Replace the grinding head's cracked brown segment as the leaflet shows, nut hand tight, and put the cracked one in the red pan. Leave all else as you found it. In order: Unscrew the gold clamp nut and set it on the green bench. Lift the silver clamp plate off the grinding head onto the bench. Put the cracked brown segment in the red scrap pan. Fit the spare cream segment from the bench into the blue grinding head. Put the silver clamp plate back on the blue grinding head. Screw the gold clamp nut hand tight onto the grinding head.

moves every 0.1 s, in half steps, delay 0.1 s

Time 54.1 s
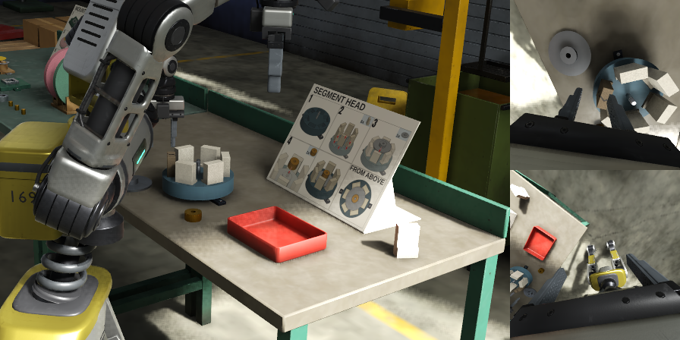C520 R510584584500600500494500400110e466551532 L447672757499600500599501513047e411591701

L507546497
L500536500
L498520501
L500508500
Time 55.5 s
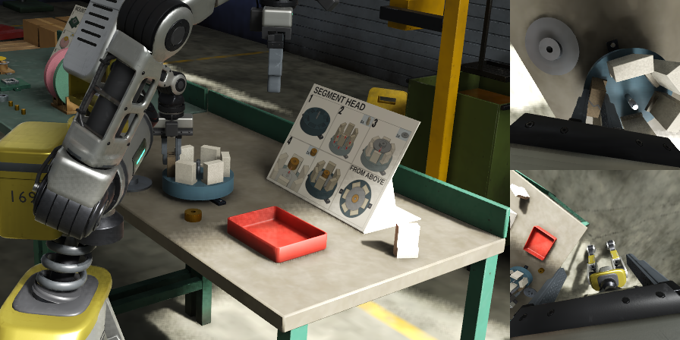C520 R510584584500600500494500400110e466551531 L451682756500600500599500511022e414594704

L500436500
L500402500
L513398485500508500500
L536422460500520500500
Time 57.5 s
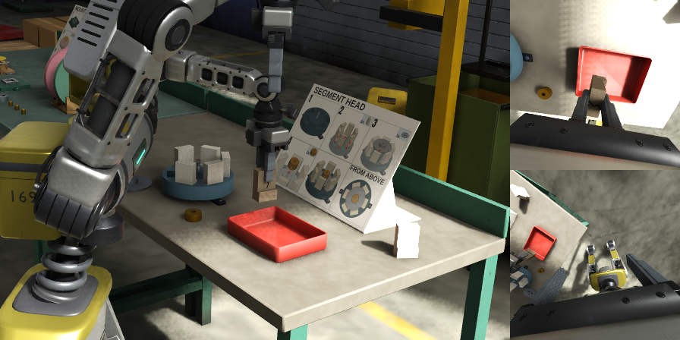C520 R510584584500600500494500400110e466551531 L513667688499600501550501413022e444605712

L534508464499516498500
L522504476502512499500e537588489
L510500488
hold
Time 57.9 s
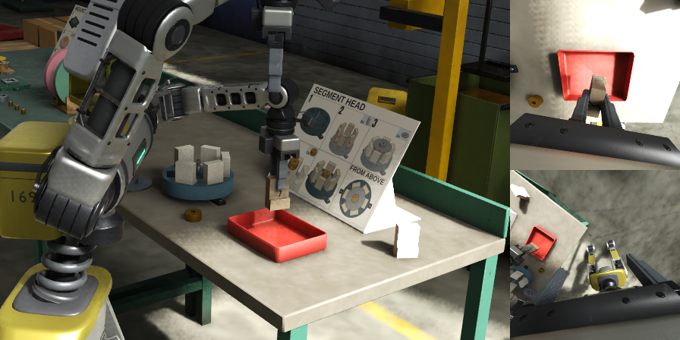C520 R510584584500600500494500400110e466551531 L519669681500600500540500408022e455628712

hold
hold
L498512501
L498530501
L499550503
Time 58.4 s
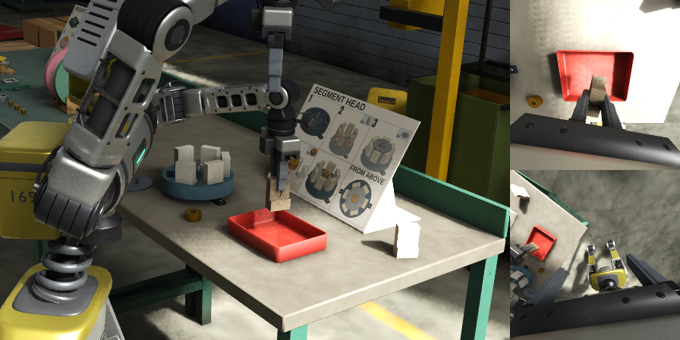C520 R510584584500600500494500400110e466551531 L519670681500600500540500408022e455630711

L499564503
L499566503
L500558500
L500542500
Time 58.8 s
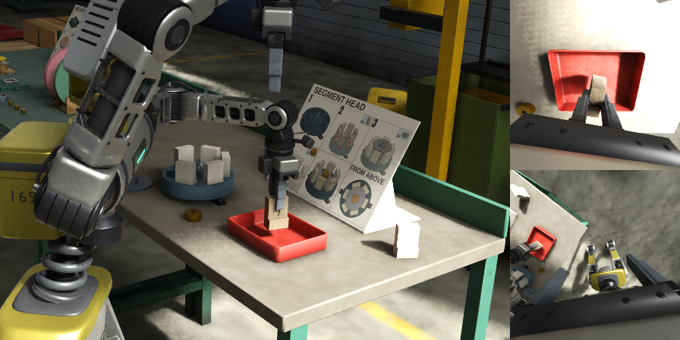C520 R510584584500600500494500400110e466551531 L519684682500600500540500408022e453631711

L500526500
L500510500
L499502498
hold
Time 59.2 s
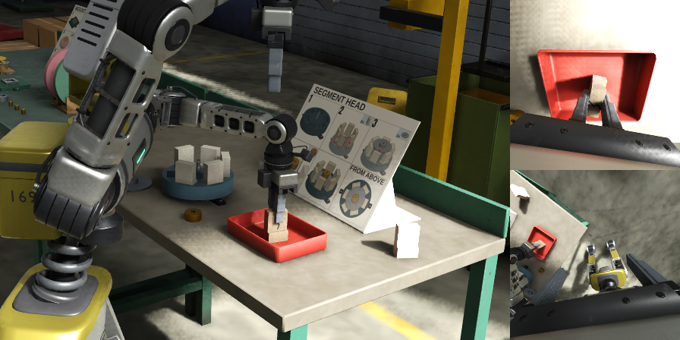C520 R510584584500600500494500400110e466551531 L519689682500600500540500408022e453632711

hold
L500500500498500501528
hold
L500500500500500500500
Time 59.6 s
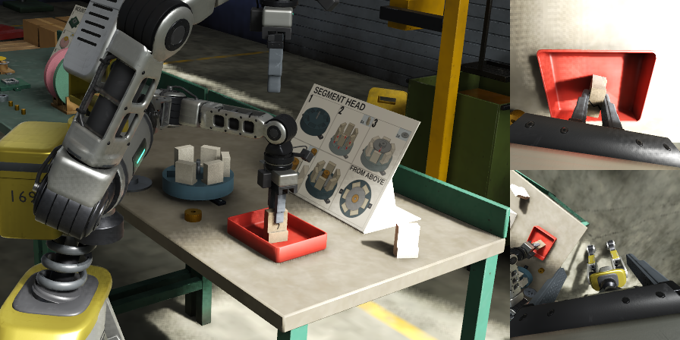C520 R510584584500600500494500400110e466551531 L519689682500600500540500408043e453632711

hold
hold
L500492500
L500482500
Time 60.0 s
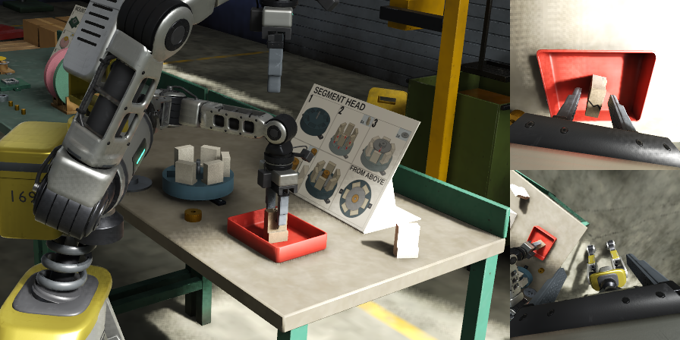C520 R510584584500600500494500400110e466551531 L519689682500600500540500408050e453632711

L500464500
L506450499
L538450495500504496500
L572460487500508491500
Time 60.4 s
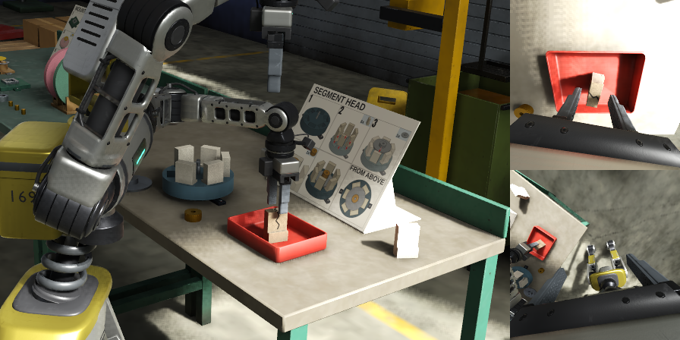C520 R510584584500600500494500400110e466551531 L522679682501600500539499408050e456634710

L600478481501512488500
L611492477503514488500e591540454
L615500475505514487500e586518454
L617500479504514485500
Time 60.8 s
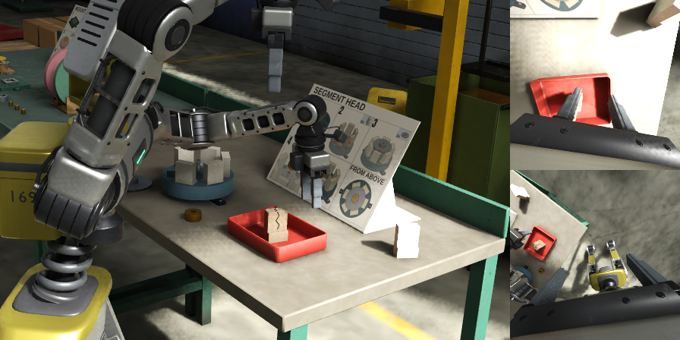C520 R510584584500600500494500400110e466551531 L545676677510600501530498405050e475644700

L617500479504514485500
L617502479506514484500
L617502479506514484500
L615502480506514484500
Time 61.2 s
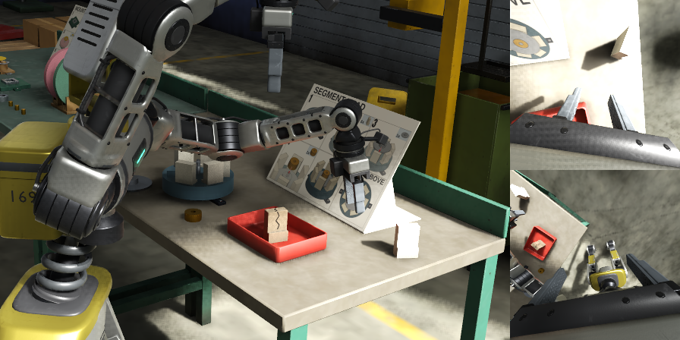C520 R510584584500600500494500400110e466551531 L566676673519598502521498402050e488645691

L613500481506512484500
L607500482506512484500
L582502485504510489500
L552502493503506492500
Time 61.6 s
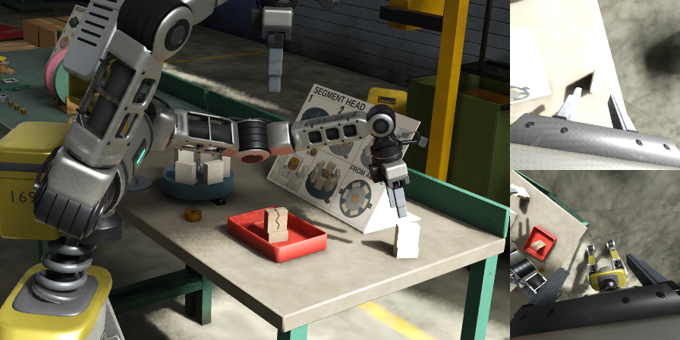C520 R510584584500600500494500400110e466551531 L589676668528596502511499401050e502640675

L526502499
hold
hold
hold
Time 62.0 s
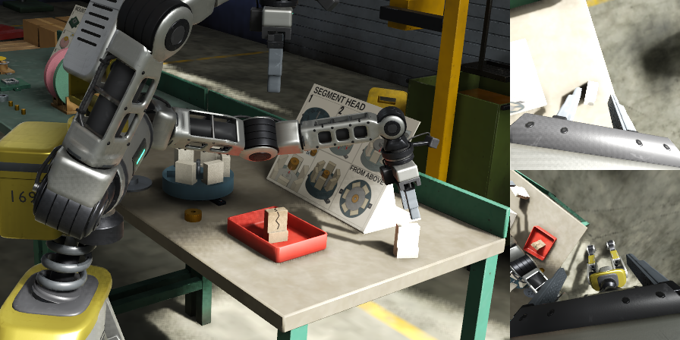C520 R510584584500600500494500400110e466551531 L594676667531595503509500400050e506636669

hold
L501502502
hold
L501502502
hold
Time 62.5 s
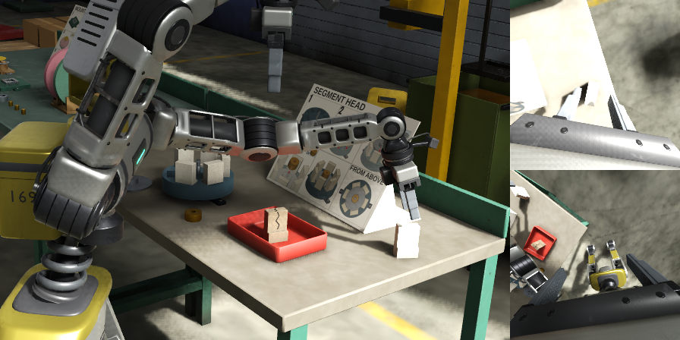C520 R510584584500600500494500400110e466551531 L594676668531595503510500400050e506636670

L500500500
hold
L500502500
L499516503
L500532504
L501550506
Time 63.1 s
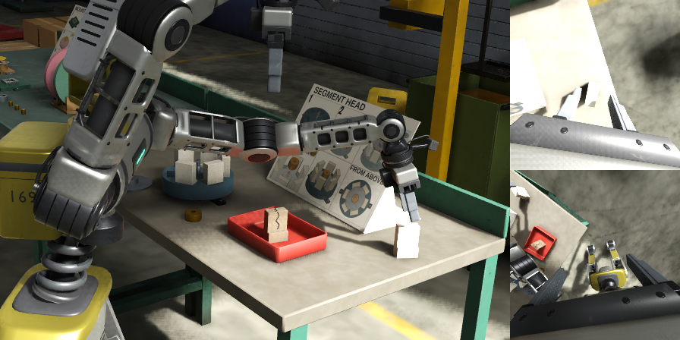C520 R510584584500600500494500400110e466551531 L594679668531595503510500400050e506637670

L500558504
L499550503
L500532500
L500514500
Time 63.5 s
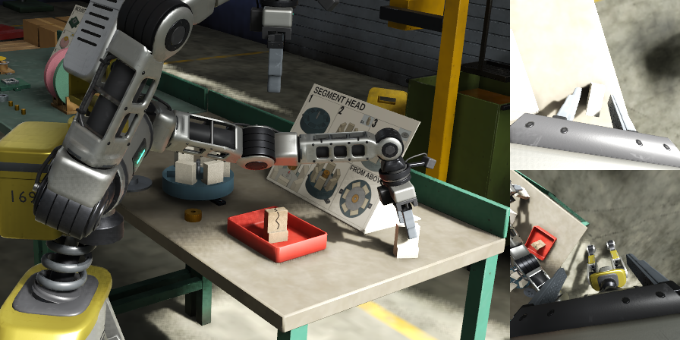C520 R510584584500600500494500400110e466551531 L594689669531595503510500400050e505641669

hold
L500500500
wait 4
L500498500
hold
hold
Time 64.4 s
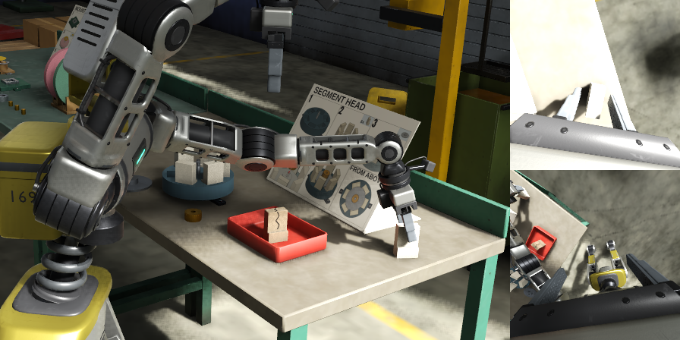C520 R510584584500600500494500400110e466551531 L594690669531595503510500400050e505642668

hold
L500500500500500500460
hold
hold
hold
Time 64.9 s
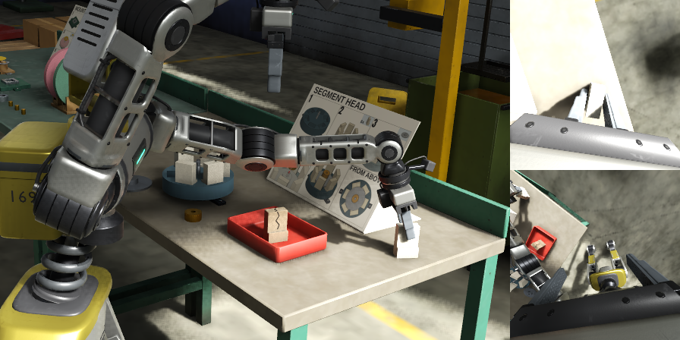C520 R510584584500600500494500400110e466551531 L594690669531595503510500400022e505642668

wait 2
L500492500
L500476500
L502446499
L501416497
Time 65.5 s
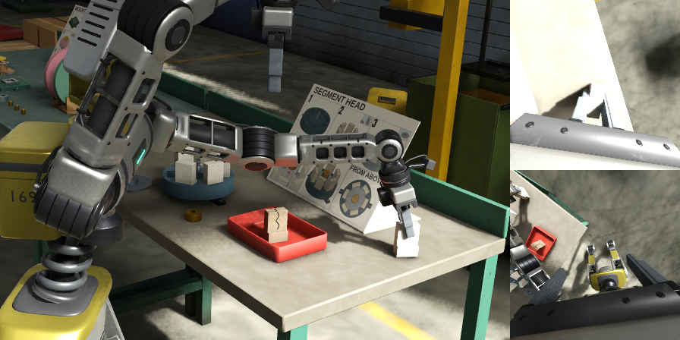C520 R511584584500600500494500400110e466551531 L594687669531595503510500400022e506640669

L491402504500496500500
L476406518498492501500
L451430537497484504500
L423462557497474504500
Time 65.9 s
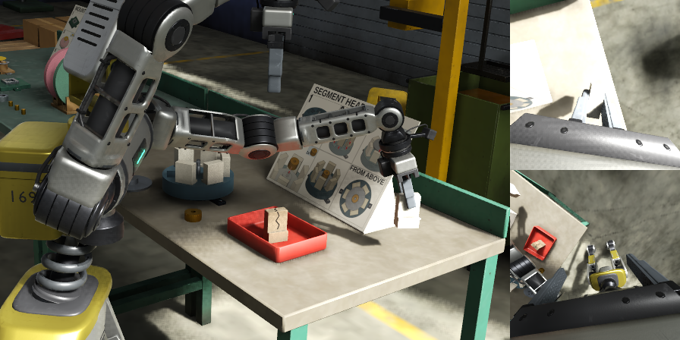C520 R510584584500600500494500400110e466551531 L592670670531595503512500401022e505635672

L404486569496470506500
L400494573496468506500
L399494571496466506500e423508575
L399494571496466506500e420502570
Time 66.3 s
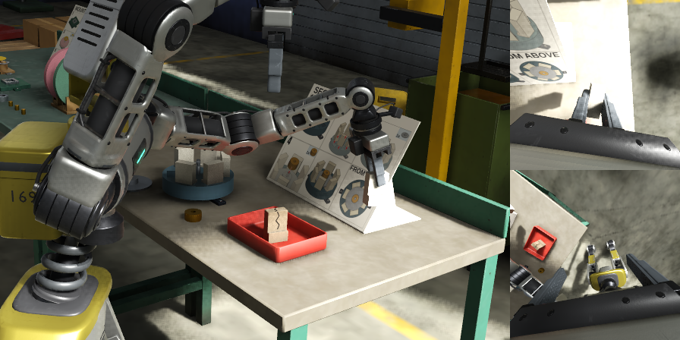C520 R510584584500600500494500400110e466551531 L571664686526596508536498407022e489639692

L397492572498468505500
L399492571498468505500
L400492573498466505500
L398492574497466504500
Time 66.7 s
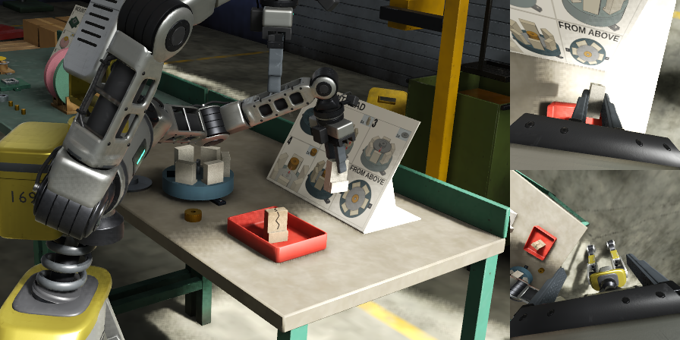C520 R510584584500600500494500400110e466551532 L552662699521597512555498416022e476639702

L406492568499468503500
L422492555501474502500
L435494545502480504500
L435492545501478502500e423352506
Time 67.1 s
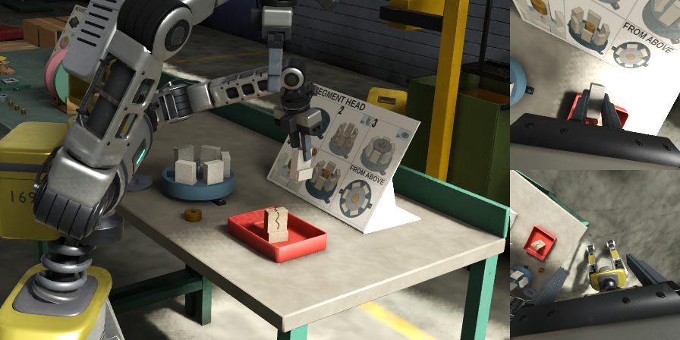C520 R510584584500600500494500400110e466551532 L533661714516597516572499431022e455627712

L422490554501474502500e423358488
L403488565500468500500e422388478
L396492566501466502500
L393492563503466501500
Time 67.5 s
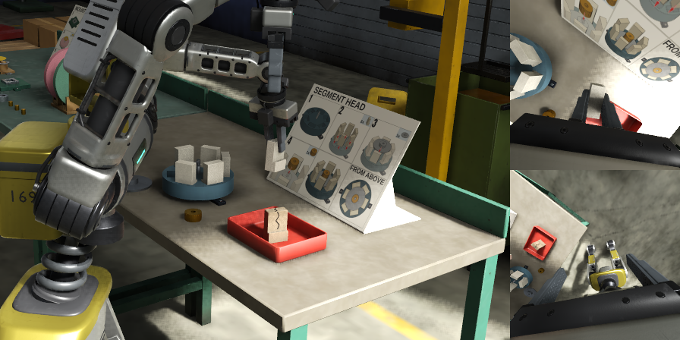C520 R510584584500600500494500400110e466551531 L513659727511597520586500449022e434594709

L391494560503468501500
L389496556504468500500
L389498551504468500500
L388498550504466500500
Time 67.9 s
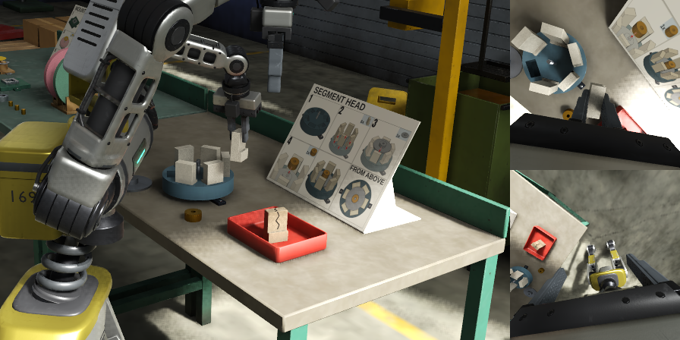C520 R510584584500600500494500400110e466551531 L493659738507597523595501468022e423587704

L388498548504466500500
L388498548504468500500
L390496549506468499500
L399504544506470499500
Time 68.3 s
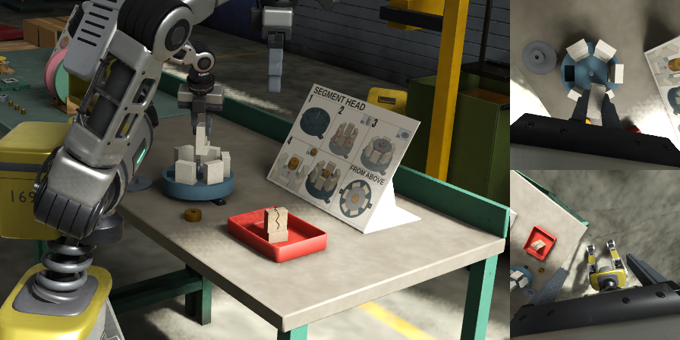C520 R510584584500600500494500400110e466551531 L469659749501596527600501493022e411582697

L423524533504478500500
L452542521504486500500
L480550510
L496548502
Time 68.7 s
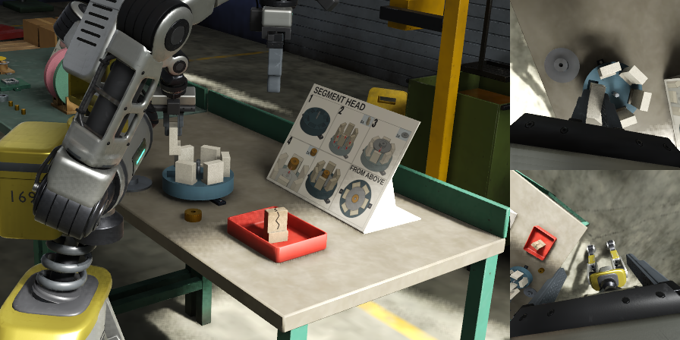C520 R510584584500600500494500400110e466551531 L451665757497595531599500511022e406583694

L502536499
L501522497
L499510498
hold
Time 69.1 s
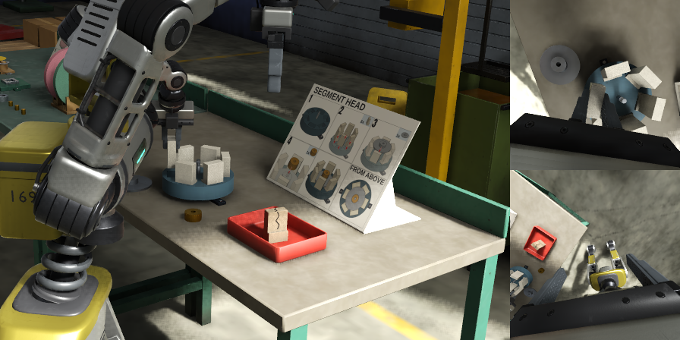C520 R510584584500600500494500400110e466551531 L451672757497595531599500511022e407585696

hold
L500500500497500495500
L498504501496500491500
L494510501495500485500
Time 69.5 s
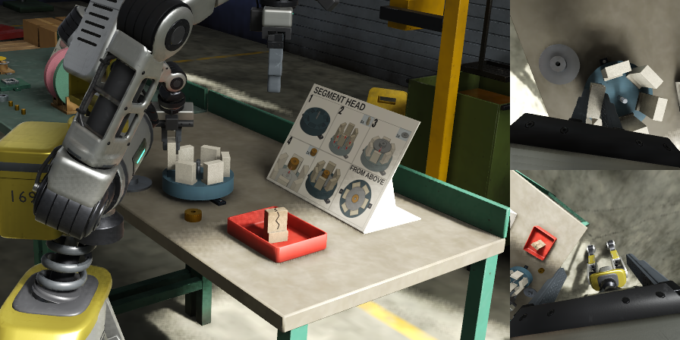C520 R510584584500600500494500400110e466551531 L451673757499595530599498511022e406586696

L493514499492500479500
L496510500493502481500
L497508499497502488500
L497510499497500495500
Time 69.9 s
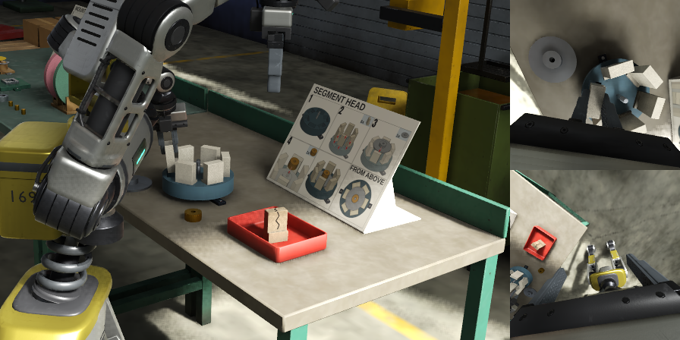C520 R510584584500600500494500400110e466551531 L450675757512596525598485510022e400591695

L498512501
L495508504
L490502507
L492500506
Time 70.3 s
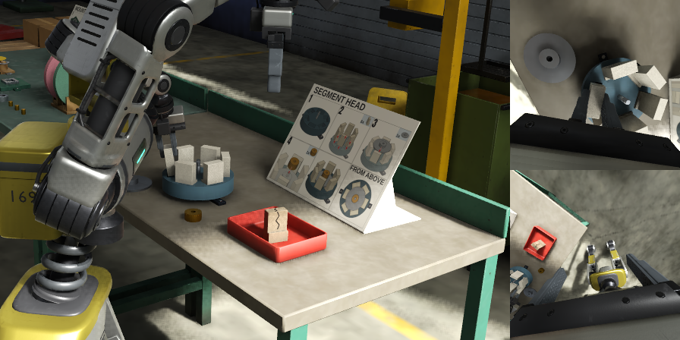C520 R510584584500600500494500400110e466551531 L449677757513596524598484510022e400592695

L495502503501500502500
L500508500505500511500
L505514497509500518500
L507516497510500522500
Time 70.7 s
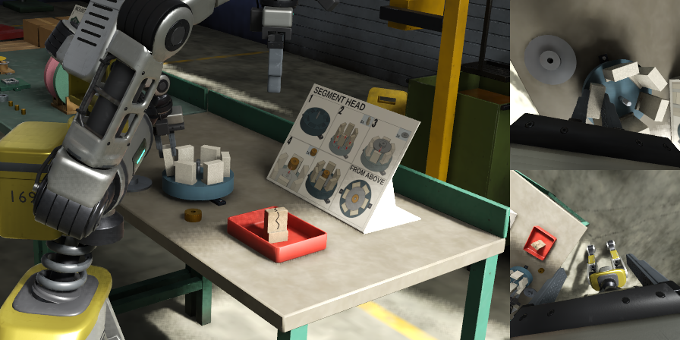C520 R510584584500600500494500400110e466551531 L449678757512596525598486510022e400592696

L507516497510500522500
L505516497507500514500
L503514496502500508500
L501508497502500504500
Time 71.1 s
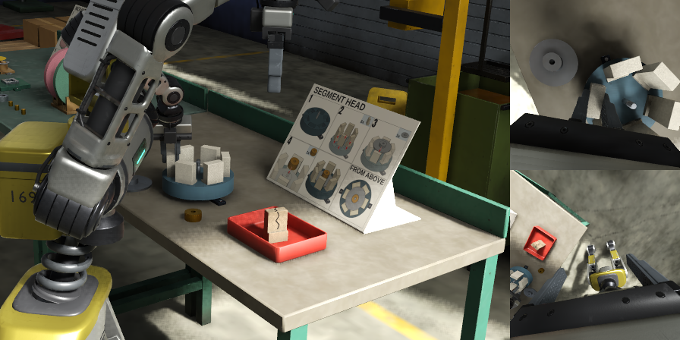C520 R510584584500600500494500400110e466551531 L451682757499595532600498510022e409588699

L500502500501500502500
L500502500
hold
L500502500500500500524
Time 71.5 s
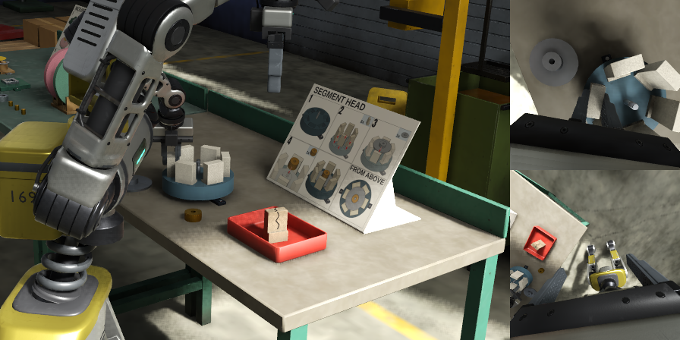C520 R510584584500600500494500400110e466551531 L451683757497595532600500510022e410588699

hold
hold
hold
hold
L500492500
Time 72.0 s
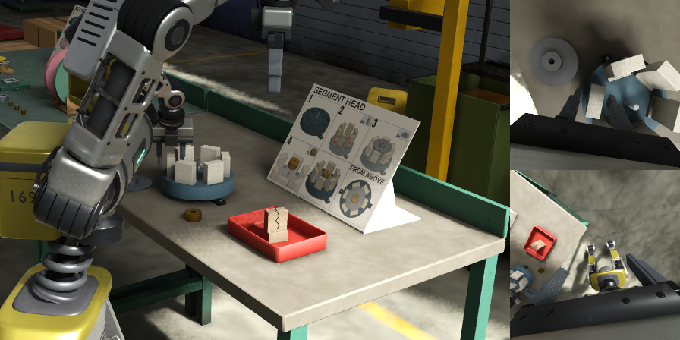C520 R510584584500600500494500400110e466551531 L451683757497595532600500510046e410588700

L500482500
L500466500
L495454503499498498520
L461452512488484494500
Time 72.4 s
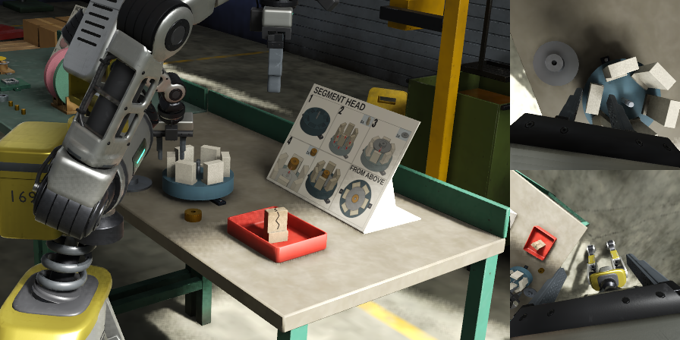C520 R510584584500600500494500400110e466551531 L451678757497595532600500510049e409587698

L425460525477466489500
L399488534467454487500
L393518536465452488500
L412556529471460492500
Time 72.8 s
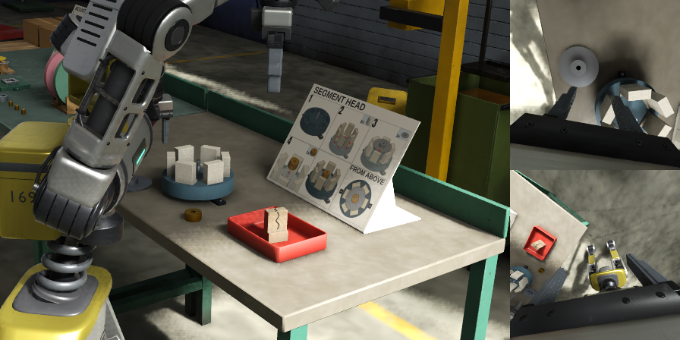C520 R510584584500600500494500400110e466551531 L431673763499599510592497540066e402592697

L437580522479470497500
L466574512489484501500
L488552503
L497526499
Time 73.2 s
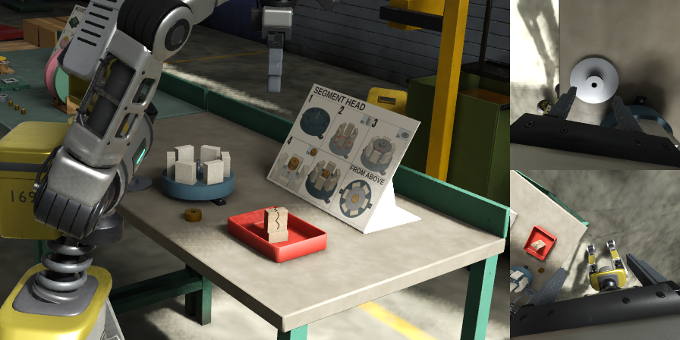C520 R510584584500600500494500400110e466551531 L423687766500600500585500553066e404603702

hold
L500502500500500500500
L501500502
hold
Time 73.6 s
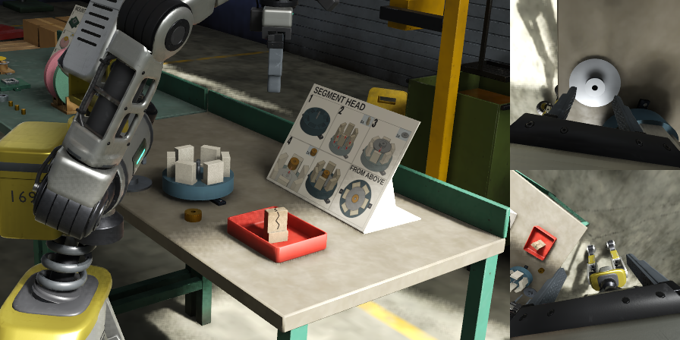C520 R510584584500600500494500400110e466551531 L422689766500600500585500553066e405604703

L500502500
L500512500
L500526500
L500540500
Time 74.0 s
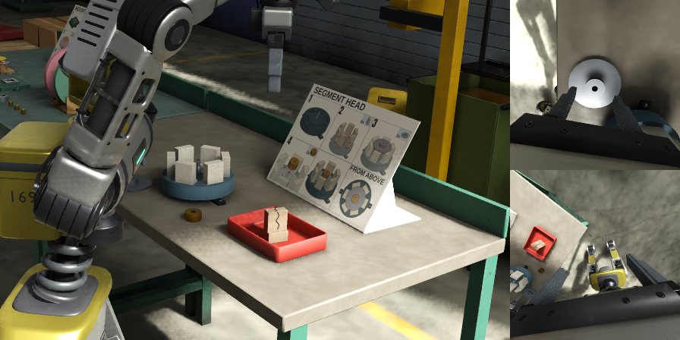C520 R510584584500600500494500400110e466551531 L423691766500600500585500553066e405606703

L500548500
L500540500
L500526500
L500512500
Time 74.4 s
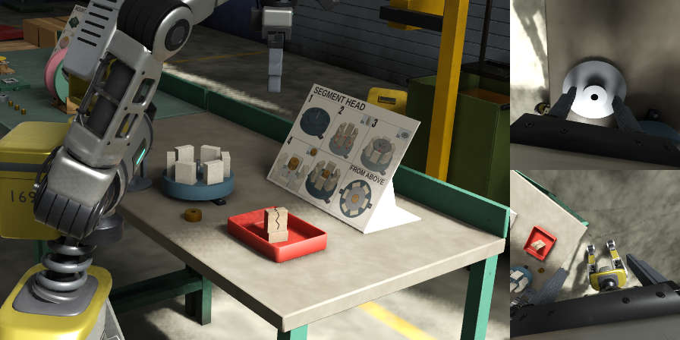C520 R510584584500600500494500400110e466551531 L423699766500600500585500552066e406610704

L498504501
hold
L500500500
L500500500500500500464
hold
